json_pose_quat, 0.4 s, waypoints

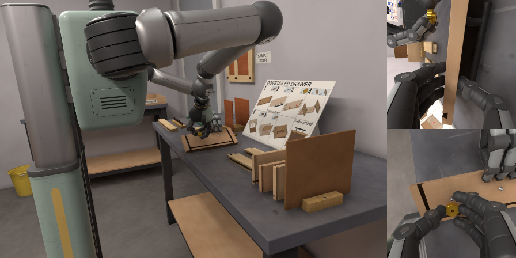R 381 229 880, 7 52 -85, 99 -14 0, 16, tips 0 -17 144, 23 11 145, 0 18 147, -23 8 145. L 476 287 854, -8 -88 -47, -1 47 -88, 12, tips 0 15 144, 23 -14 146, 0 -14 146, -23 -15 146. Base. Camera 41 -772 1141, 29 93 -22, 95 -32 -7
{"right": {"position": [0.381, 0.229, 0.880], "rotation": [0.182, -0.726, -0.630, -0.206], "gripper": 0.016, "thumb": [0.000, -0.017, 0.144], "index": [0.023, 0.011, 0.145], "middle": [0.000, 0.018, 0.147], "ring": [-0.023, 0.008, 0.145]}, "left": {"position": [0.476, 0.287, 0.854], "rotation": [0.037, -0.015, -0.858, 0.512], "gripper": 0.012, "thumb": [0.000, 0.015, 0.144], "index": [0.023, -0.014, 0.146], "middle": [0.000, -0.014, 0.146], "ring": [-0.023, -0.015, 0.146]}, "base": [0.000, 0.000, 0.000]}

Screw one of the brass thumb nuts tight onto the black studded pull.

{"right": {"position": [0.383, 0.239, 0.870], "rotation": [0.185, -0.727, -0.626, -0.215], "gripper": 0.002, "thumb": [0.000, -0.015, 0.145], "index": [0.023, 0.014, 0.146], "middle": [0.000, 0.012, 0.145], "ring": [-0.023, 0.010, 0.146]}, "left": {"position": [0.476, 0.287, 0.855], "rotation": [0.037, -0.015, -0.858, 0.513], "gripper": 0.000, "thumb": [0.000, -0.006, 0.133], "index": [0.023, -0.003, 0.142], "middle": [0.000, -0.001, 0.140], "ring": [-0.023, -0.004, 0.141]}}
